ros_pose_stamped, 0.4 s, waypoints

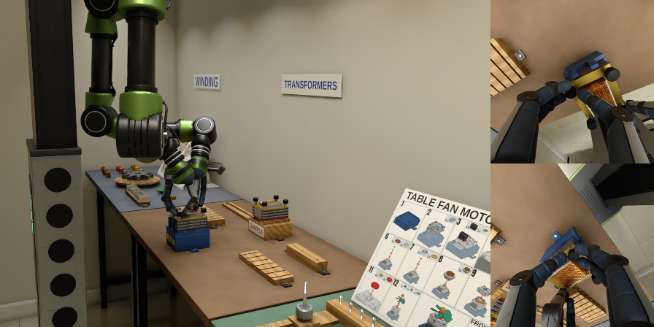R 225 -34 947, 1 5 -100, -81 58 2, 12, tips 0 -16 144, 12 12 146, -12 15 146. L 304 30 948, -4 4 -100, -56 -83 -1, 12, tips 0 16 145, 12 -10 146, -12 -16 148. Base. Camera -216 -1375 1340, 44 88 -17, 90 -44 2
right_pose: {position: {x: 0.2255, y: -0.0337, z: 0.9473}, orientation: {x: -0.456, y: 0.890, z: 0.018, w: 0.016}}
right_gripper: {position: 0.0123}
right_thumb: {thumb_x: 0.0000, thumb_y: -0.0160, thumb_z: 0.1440}
right_index: {index_x: 0.0115, index_y: 0.0116, index_z: 0.1462}
right_middle: {middle_x: -0.0115, middle_y: 0.0150, middle_z: 0.1464}
left_pose: {position: {x: 0.3044, y: 0.0299, z: 0.9478}, orientation: {x: -0.956, y: 0.291, z: 0.024, w: 0.014}}
left_gripper: {position: 0.0119}
left_thumb: {thumb_x: 0.0000, thumb_y: 0.0158, thumb_z: 0.1449}
left_index: {index_x: 0.0115, index_y: -0.0102, index_z: 0.1460}
left_middle: {middle_x: -0.0115, middle_y: -0.0161, middle_z: 0.1478}
base: {forward: 0.0000, left: 0.0000, turn_left: 0.000}

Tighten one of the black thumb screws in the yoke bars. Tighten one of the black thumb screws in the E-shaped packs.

right_pose: {position: {x: 0.2266, y: -0.0314, z: 0.9479}, orientation: {x: -0.818, y: 0.575, z: 0.024, w: 0.008}}
right_gripper: {position: 0.0097}
right_thumb: {thumb_x: 0.0000, thumb_y: -0.0145, thumb_z: 0.1441}
right_index: {index_x: 0.0115, index_y: 0.0099, index_z: 0.1458}
right_middle: {middle_x: -0.0115, middle_y: 0.0146, middle_z: 0.1463}
left_pose: {position: {x: 0.3058, y: 0.0311, z: 0.9473}, orientation: {x: -0.981, y: -0.193, z: 0.027, w: 0.002}}
left_gripper: {position: 0.0165}
left_thumb: {thumb_x: 0.0000, thumb_y: 0.0177, thumb_z: 0.1452}
left_index: {index_x: 0.0115, index_y: -0.0130, index_z: 0.1461}
left_middle: {middle_x: -0.0115, middle_y: -0.0174, middle_z: 0.1478}
base: {forward: 0.0000, left: 0.0001, turn_left: 0.000}
